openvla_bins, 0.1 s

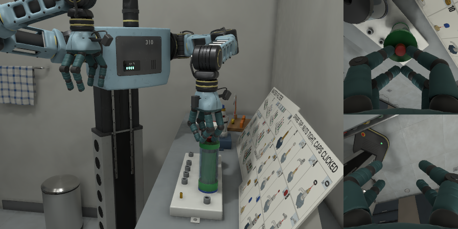R -227 -82 793, -1 97 25, -46 22 -86, 56, tips 19 -36 131, 19 36 131, -19 36 131, -19 -36 131. L 95 64 848, 0 97 24, 59 20 -79, 16, tips 18 15 132, 19 -17 131, -19 -8 128, -19 8 128. Base. Camera 464, 0 -97 -24

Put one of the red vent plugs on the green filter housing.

128 128 128 128 128 128 130 128 128 128 128 128 128 128 128 128 128 128 128 127 122 128 128 128 128 67 128 131 127 128 125 128 128 123 129 128 133 129 128 128 128
